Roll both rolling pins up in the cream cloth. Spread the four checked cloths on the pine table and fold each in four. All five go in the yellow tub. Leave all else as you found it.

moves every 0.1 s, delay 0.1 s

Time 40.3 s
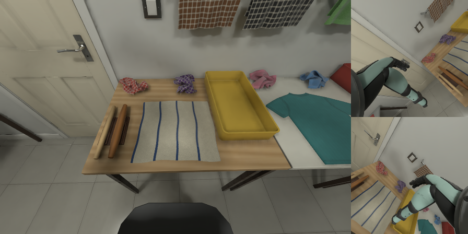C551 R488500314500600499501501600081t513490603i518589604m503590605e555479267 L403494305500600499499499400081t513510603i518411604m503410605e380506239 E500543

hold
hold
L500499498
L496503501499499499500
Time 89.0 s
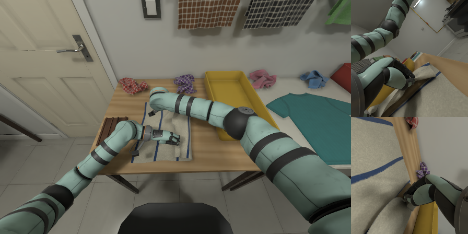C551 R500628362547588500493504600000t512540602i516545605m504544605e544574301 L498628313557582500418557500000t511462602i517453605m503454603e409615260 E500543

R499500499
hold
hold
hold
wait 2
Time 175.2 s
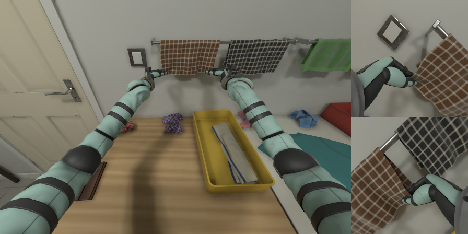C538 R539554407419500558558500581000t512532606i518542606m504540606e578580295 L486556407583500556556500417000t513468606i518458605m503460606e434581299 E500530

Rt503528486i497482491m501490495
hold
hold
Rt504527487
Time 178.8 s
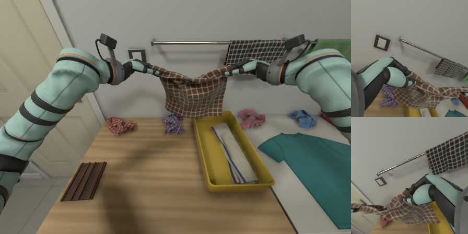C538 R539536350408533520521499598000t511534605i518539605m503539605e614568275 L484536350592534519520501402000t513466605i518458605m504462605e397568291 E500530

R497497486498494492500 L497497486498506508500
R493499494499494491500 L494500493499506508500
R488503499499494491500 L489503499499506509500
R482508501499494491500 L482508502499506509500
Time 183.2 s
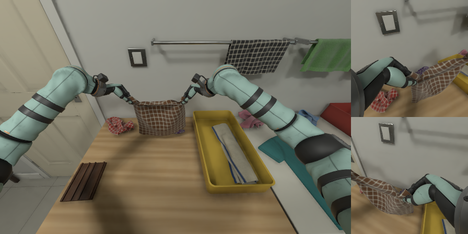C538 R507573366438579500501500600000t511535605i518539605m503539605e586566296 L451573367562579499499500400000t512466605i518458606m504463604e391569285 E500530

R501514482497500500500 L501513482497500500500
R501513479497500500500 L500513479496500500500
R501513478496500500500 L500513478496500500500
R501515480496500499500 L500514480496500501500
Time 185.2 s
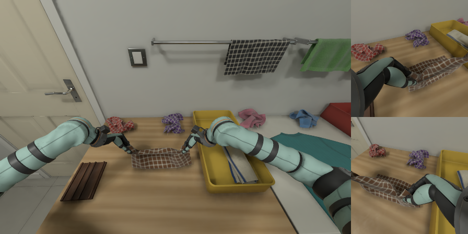C538 R507611331438574473501535594000t511535605i518540605m503539605e598584284 L451611332562574472499465406000t512465605i518458606m504463604e377582265 E500530

R501516484495500500500 L501516484495500500500
R501516484494500500500 L500516483494500500500
R500516483494500500500 L500516483494500500500
R500516483495500500500 L500516484495500500500
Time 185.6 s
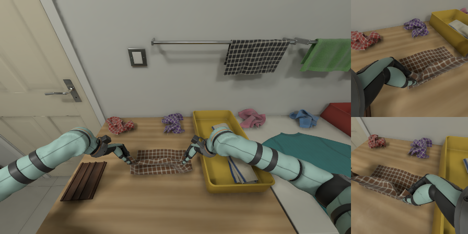C538 R507619324438571467501543590000t511535605i518540605m503539605e599588281 L451619325561571466500457410000t512465605i518458606m504463604e376583261 E500530

R501515483495499500500 L500515484495500500500
R501515483495499500500 L501514483495500500500
R500514482495500500500 L501514482495501500500e500508491
R500512481496500500500 L500513481496501500500
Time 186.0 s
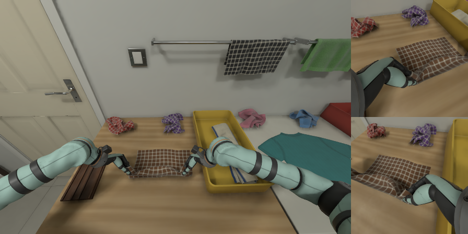C538 R507626318438569462500549587000t511535605i518540605m503539605e600591278 L451626318562569461500451413000t512465605i518458606m504463605e375585258 E500530

R501511481497500500500 L500511480496500500500
R501511480497500500500 L500510480496500501500
R501510479497500500500 L501509479497500501500
R500509479497500500500 L501509478497500500500
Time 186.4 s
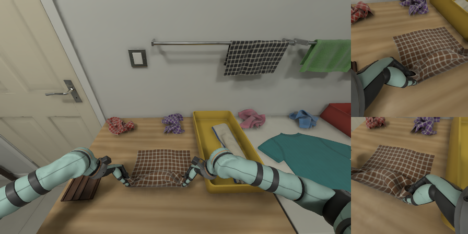C538 R507633308438566458500554584000t511535605i518540605m503539605e601595275 L451632309561566457500446416000t512465605i518458606m504463605e374587253 E500530

R500508479497500499500 L500508479
R501505482 L500505482498500500500
R501503487498500500500 L500503487
R501501493 L500501493
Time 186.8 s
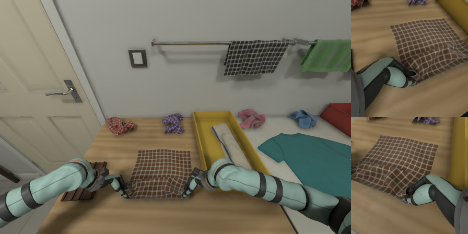C538 R507636300438565456501557582000t511535605i518540605m503539605e603597271 L451636301561565455500443418000t512465605i518458606m504463605e372588248 E500530

hold
hold
hold
hold
R500498494 L501498495
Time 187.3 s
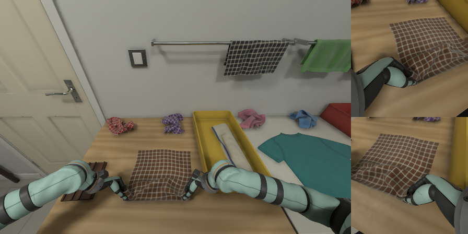C538 R507637299438564455501558582000t511535605i518540605m503539605e603598271 L451636300561565454500443418000t512465605i518458606m504463605e372587247 E500530

R500499490 L501498490
R501499489 L500499489
R501499490 L500499490
R500499493
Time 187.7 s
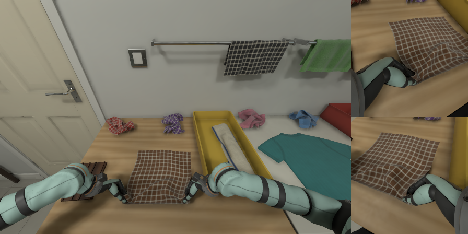C538 R507637296438564455501558582000t511535605i518540605m503539605e604598270 L451636297561565455500443418000t512465605i518458606m504463605e371587245 E500530

L500498498
hold
L501499499
Lt503474487
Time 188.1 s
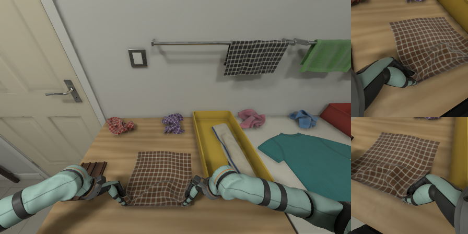C538 R507637295438564455501558582000t511535605i518540605m503539605e604598269 L451636295561565454500443418000t512465605i518458606m504463605e370586244 E500530

R501496499t503517492i498492496m501498497 L500496499t502483492i498512494m500501498
R501495499t502500498i500509501m500510500 L500495499t501499498i500494501m499489501
Rt502488500i500515501m500513501 Lt500511499i500487500m500484501
R500498499t502485500i501518501m500516500 Lt500514500i498486500m500485501
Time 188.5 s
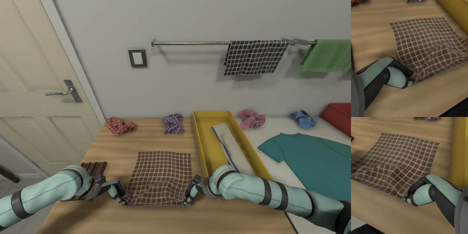C538 R507636295438564455501558582000t511536603i517544605m503543605e604598269 L451636295561565454500443418000t513465604i520455606m503458604e370586245 E500530

Rt502483501i500513499m501514500 L500498499t499514501i498488499m500486500
Rt500493500i500505499m501507499 Lt500507501i499494500m500493500
Rt500498500m500502500 Lt500502500i500498500m500497500
Rt500501500i500498500 Li500501500
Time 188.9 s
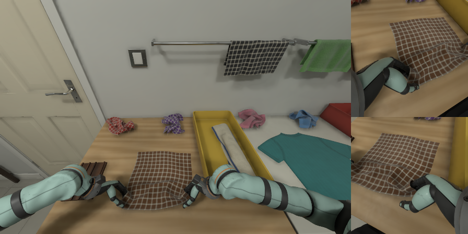C538 R507636295438564455501558582025t513521604i518558605m504558605e604598270 L451635295561565454500443418023t513478605i518442605m503443605e370585245 E500530

Rm500499501 Li500501500
R503498498 L498498498
R506498497i500500501 L496498497t500501500
R509498496 L493497496
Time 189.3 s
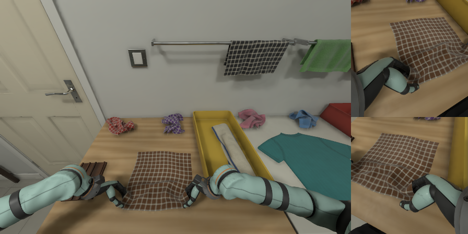C538 R507635294438564455501558582023t513521604i518557605m504557606e605598269 L450635295561565454500443418022t513478604i518443605m503443605e370585244 E500530

R511497496t500499500i500501500m500501499 L491496496t500502500i500499500m500499500
R511495497e508498493 L490496497t500501500e496495493
R511494498t500498501i500502500m500502500e508497494 L490495498t500502500i500498500m500498500
R511494499t500499500i500502500 L489494499
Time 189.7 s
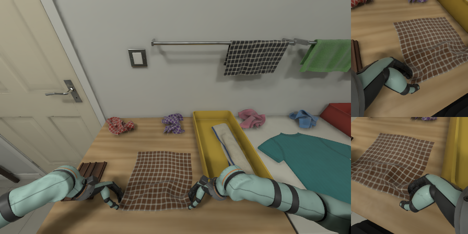C538 R512634293438564455501558582024t513521604i518557605m504557605e608596266 L446634294561565455500443418024t513479604i518443605m503442605e368582241 E500530

R511492500t500497500i500503500m500503500 L489491500t500502500i500497500m500497500
R512487502m500503500 L488486502t500502500
R513482505i500502500 L488482504t500502500i500498500m500498500
R512479507t500497500i500503500m500503500 L490479506t500503500i500497500m500497500
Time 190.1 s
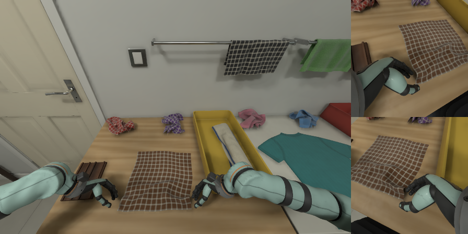C538 R517630294438565455501558582030t513518604i518560605m504560605e613592265 L441629295561565455500443418029t513481604i518440605m503440605e366577239 E500530

R510478508 L491478508m500498500
R507482508501500500500t500497500i500503500m500503500 L494482508t500504500i500497500m500497500
R504486508 L497486508501500500500t500502500
R502488507502499499500t500497500i500503500m500503500 L498488507502501501500t500503500i500497500m500497500
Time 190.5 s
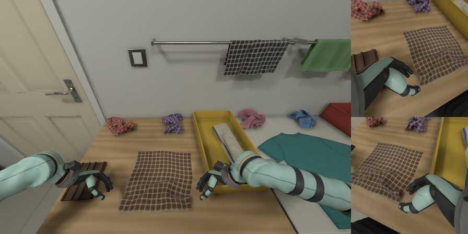C538 R521622298438565456501557582035t513516604i518563605m504563605e616584266 L437622299561565455500443418035t512484604i518437606m503437605e364570240 E500530

R502488507503498498500 L498489507503502502500
R502488507504498498500t500497500i500503500m500503500 L499489507504502503500t500503500i500497500m500497500
R502489507505498497500 L500489507505502503500
R501489507506497496500t500497500i500502500m500502500 L500489507506503503500t500503500i500498500m500498500
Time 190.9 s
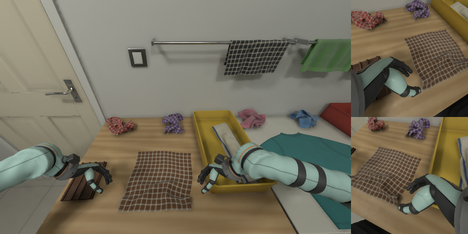C538 R522617301441569457500553585041t512513604i518566605m504566605e616581268 L436617302558569456499447415041t512487604i518434606m503434605e365567242 E500530

R501490507506497496500i500502500m500502500 L499489507507503504500i500498500m500498500
R501491507507496495500t500498500i500502500m500502500 L499490507507503505500t500503500i500498500m500498500
R501491507509496494500t500498500i500502500m500502500 L500490506508504506500i500498500m500498500
R500491507510495494500i500502500m500502500 L501490507510505506500i500498500m500498500
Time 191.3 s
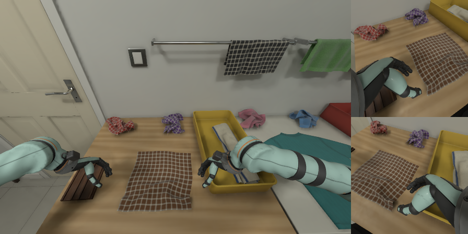C538 R522614305449577462499544590045t512510604i518568605m504569605e614577272 L436613306551577461498456410046t512490604i518432606m503431605e365566244 E500530

R500491507510495494500t500498500i500502500m500502500 L501491507510505507500t501502500i500498500m500498500
R500492507511495493500 L501492507511505507500e502505504
R500493507512494492500t500498500i500502500m500502500 L501493507512506508500t500502500i500498500m500498500
R499493506513494492500i500501500m500501500 L501494506513506508500m500499500
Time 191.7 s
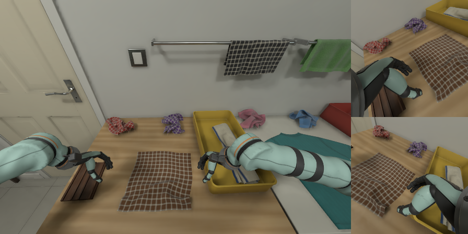C538 R523611309461588472496529596049t512509604i518570605m503571605e612575275 L435611310539588471494471404049t513492604i518430606m503430605e365566246 E500530

R499495506513494492500i500501500m500501500 L501495506513506508500m500499500
R500495507514493491500 L501495506514507509500t500501500
R500496507514493491500 L501496506514507510500
R499497505512494492500 L502497505512506508500
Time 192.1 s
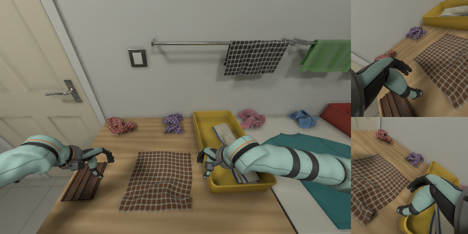C538 R523610313475596488488510599051t512508604i518571605m503571605e610574279 L435609314524596487487490401052t513493604i518428606m503429605e366567247 E500530

R499498503509496494500 L502498503509504505500
L501498501504502503500
hold
hold
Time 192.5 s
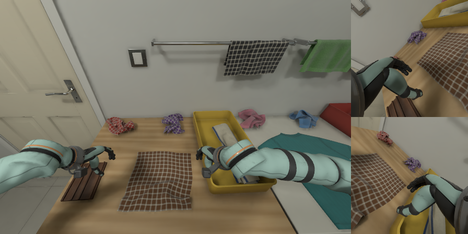C538 R523609315483598497484500599051t512508604i518571605m503572605e608574280 L435609316517599497482500402052t513493604i518428606m503428605e366569247 E500530

hold
L500499499 E500508
E500529
E500552
E500563
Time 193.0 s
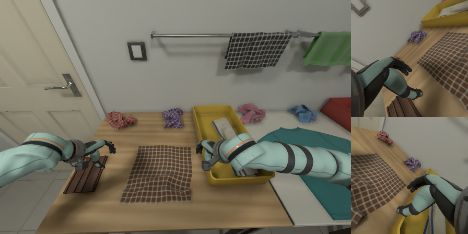C542 R523608316483598497484500599051t512508604i518571605m503572605e608573281 L435608317517599496482500402052t513493604i518428606m503428605e366568248 E500534

E500551
hold
hold
hold
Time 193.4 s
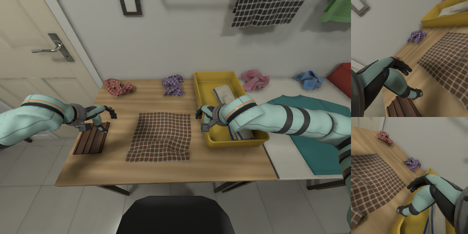C553 R523604318483598497484500599051t512508604i518571605m503572605e608569283 L435604319517599496482499402052t513493604i518428606m503428605e366564250 E500545

hold
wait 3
R501495499501500500500 L501495498501500500500
R501487498e500490497 L501487498e499482500
R500479498e499479495 L500479499e500468500
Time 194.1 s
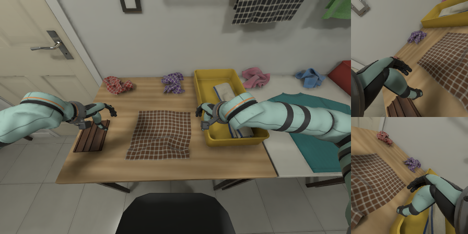C554 R523603318483598497484500599051t512508604i518571605m503572605e608569283 L435603319517599497482500402052t513493604i518428606m503428605e366563250 E500546

R500474498e499472494 L500473498e501466499
R501473498e499473495 L501473497e501469500
R501476499e499476495 L501476499e501474500
R500480500e499478495 L500479501e502478500
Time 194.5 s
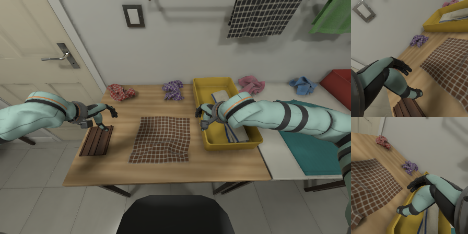C552 R523603323483598498484499599051t512508604i518571605m503572605e608567286 L435603323517599497482501402052t513493604i518428606m503428605e366558254 E500546

R500485500e499481494 L500484501e502480500
R500492500e499489495 L501492500e502487500
Le501495501
R501500499
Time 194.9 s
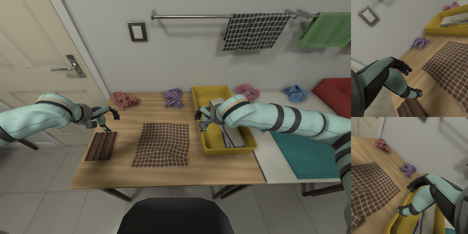C550 R523606327483598498484500599051t512508604i518571605m503572605e607569288 L435606328517599497482500402052t513493604i518428606m503428605e367559258 E500546

hold
L500498499
hold
R498505496500500498500 L504506496500500501500
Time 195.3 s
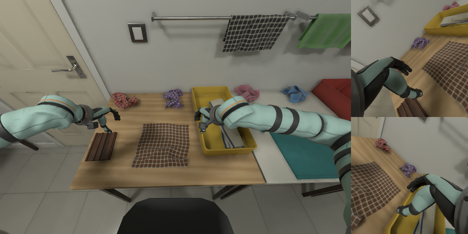C550 R523607327483598497484500599051t512508604i518571605m503572605e607569288 L435607328517599497482500402052t513493604i518428606m503428605e367559258 E500546

R493518492500501496500 L509518492500499504500
R489531489501503494500 L512531489501499507500
R486541487501504492500 L516541486502499508500
R485543486501504492500 L518544485502498508500
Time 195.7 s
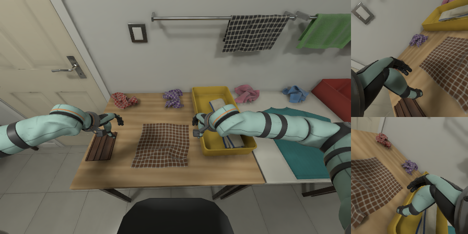C550 R520615325488599498486500599051t512508604i518571605m503572605e603575290 L438615326511599498483500401052t513493604i518428606m503428605e368566260 E500546

R485541486501503493500 L517542486501498507500
R486537487501502495500 L516537486501499505500
R488534488501502497500 L514533488
R489531488e485519496 L513531489500500501500
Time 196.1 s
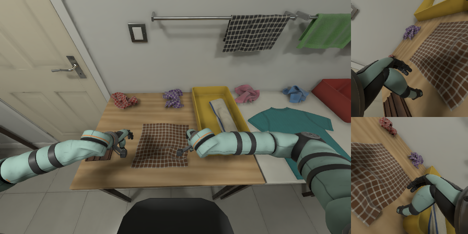C550 R514634319499600499491501600051t512508604i518571605m503572605e591589290 L445634319501600500485500401052t513493604i518428606m503428605e375585261 E500546

R489528489 L513529489
R490524491 L511525491
R492520493 L509520493
R496515496 L506514496
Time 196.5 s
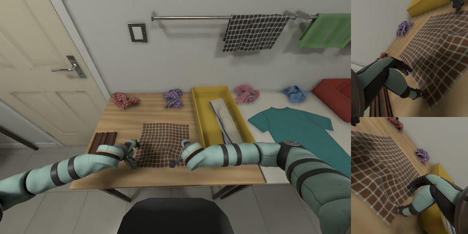C550 R509646316500600500492500600051t512508604i518571605m503572605e585597288 L450646316500600500485500401052t513493604i518428606m503428605e380595259 E500546

R499510498 L502510498
R500505498 L501505499
R501502499 L500502499
hold
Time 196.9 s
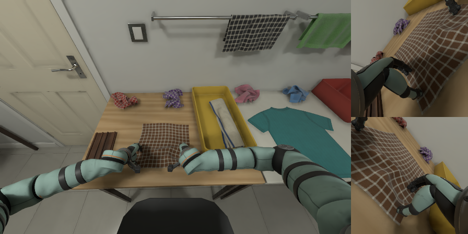C550 R507653314500600500492500600051t512508604i518571605m503572605e584599287 L452653314500600500485500401052t513493604i518428606m503428605e382598258 E500546

hold
hold
Lm500499500
R501499498t501497500i500503500m500503500 Lt500503500i500497500m500497500
R501499497i500502500m500502500 L500499497m500496500
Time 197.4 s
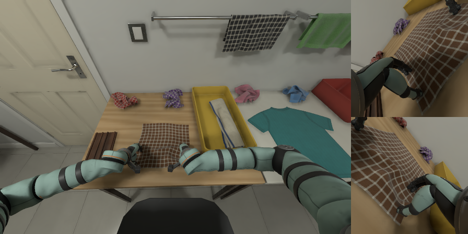C550 R507653314500600500492500600051t512507604i518572605m503572605e584599287 L452654314500600500485500401052t513493604i518428606m503428605e382598257 E500546

Rt500495500i500504500m500505500 L500499496t500504500i500496500m500494500
R500499497t500498500i500502500m500503500 L500498497
R501499496t500495500i500505500m500507500 L500498497t500504500i500496500m500494500
R501498497t500498500i500502500m500504500 L500499497m500497500
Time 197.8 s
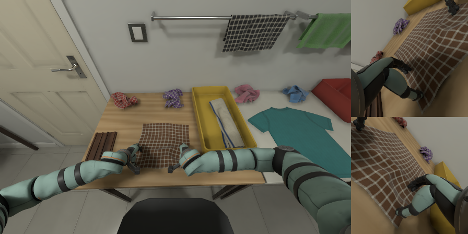C550 R507654313500600500492500600059t513504604i518575605m503576605e584600286 L452654313500600500485500401061t512497604i518424606m503422605e382598257 E500546

R501498497t500495500i500505500m500507500 L500499497t500505500i500495500m500497500
R501499497t500497500i500502500m500503500 L500499497i500497500m500499500
R501499497t500495500i500505500m500504500 L500499497t500505500i500496500m500497500
R500499496t500497500i500503500m500501500 L500499497t500503500m500497500
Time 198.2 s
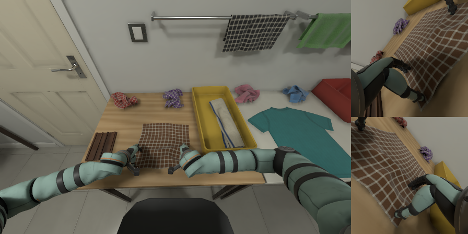C550 R508653312500600500492500600069t513499604i518580606m503582605e584600286 L451654312500600500485500401070t512502604i518419606m503419605e382598256 E500546

R500499496t500495500i500505500m500503500 L500499497t500504500i500496500m500495501
R501499497t500497500i500502500m500501500e500498502 L500498496
R501499497t500496499i500504499m500504500 Lt500504499i500496499m500493500
R501499497 L500499497
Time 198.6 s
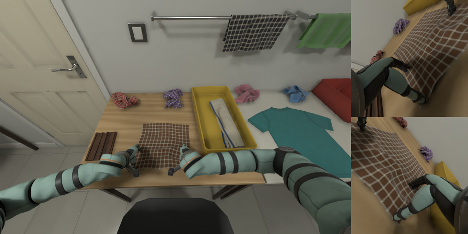C550 R508653311500600500492500600078t512494604i518585606m503585605e584600286 L451653311500600500485500401080t512506604i518415605m503414606e381598255 E500546

R501499497t500496499i500504499m500506500 L500499497t500504499i500497499m501493499
R501499497m500505500 L500499497m500498500
Rm500505500
Lm500502500
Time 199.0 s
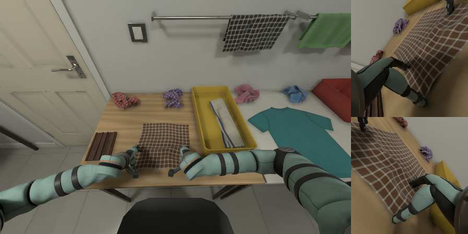C550 R508654310500600500492500600081t512490603i518589604m503590605e584600285 L451654310500600500485500401081t512510603i518412605m504408605e381598254 E500546

Rm500501500 Lm500503500
hold
Rm500499500
hold
R500498499m500498500 L501498499
R500494499 L501494499
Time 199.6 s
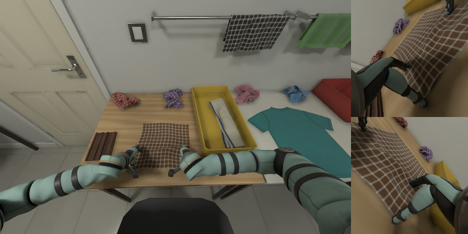C550 R508654310500600500492500600081t512490603i518589604m503592605e584600285 L451654310500600500485500401081t512511603i518411604m503410605e381598254 E500546

R500490499 L501490500e498495505
R501487500 L500487501
R501486502t500501500i499499500m500498500 L500486501
R501488504 L501488503500499500500t501495501i499503501m500502500
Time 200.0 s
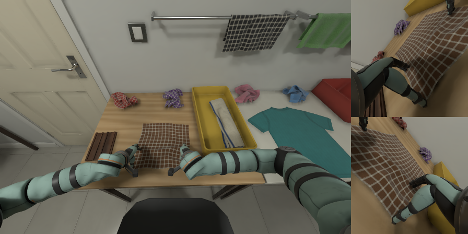C550 R508650310500600500492500600081t512490603i518589604m503590605e585600286 L451650311500600500485500401081t512511603i518411604m503411605e380597256 E500546

R502490505t500504501i500498500m500497500 L502490506t500498501i499502501m500503500
R503492507500502500500t500506501i500497501m500499500 L503491509500498501500t500496501i500504501m500505500
R504493509500503500500t500511503i500493502m500497501 L503492511500497500500t500492502i500503501m500502501
R505494511500503500500t500506500i500493500m500495500 L504493513500496500500t500496501i501500500m500502500
